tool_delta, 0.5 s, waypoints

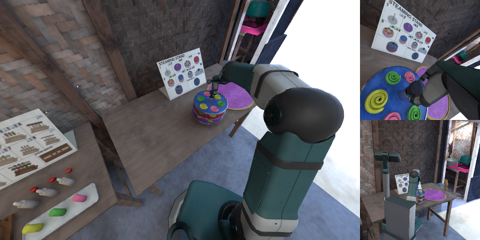R 207 485 589, 0 100 0, 2 0 100, 24, tips 17 19 125, 14 71 126, 6 45 70. Base. Head 24 53. Camera 709, 0 80 60, 100 0 0

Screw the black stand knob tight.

R500500500500500500492t479506499i521494499m500500499 B500500500
